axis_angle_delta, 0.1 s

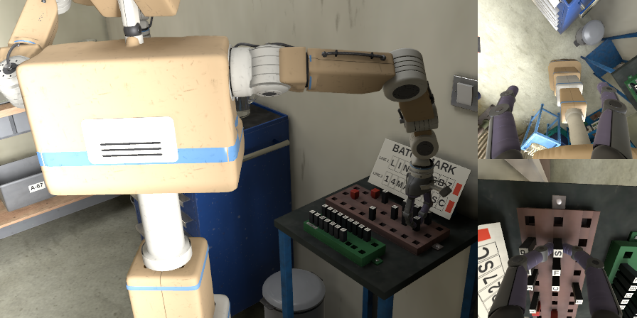R 175 -657 51, 0 0 -100, -64 77 0, 8, tips 0 -12 146, 0 13 147. L 398 98 388, 0 0 -100, 0 -100 0, 126, tips 0 75 146, 0 -74 147. Base. Camera -1059 -342 859, 89 11 -44, 9 -99 -8

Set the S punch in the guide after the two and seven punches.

right position: -0.1 0.0 0.5; gripper: 0.0; thumb: 0.0 2.1 -1.1; index: 0.0 -3.1 -1.8
left position: 0.0 0.0 0.0; rotation: -0.49 0.87 0.00 0.1
base: 0.0 0.0 0.0
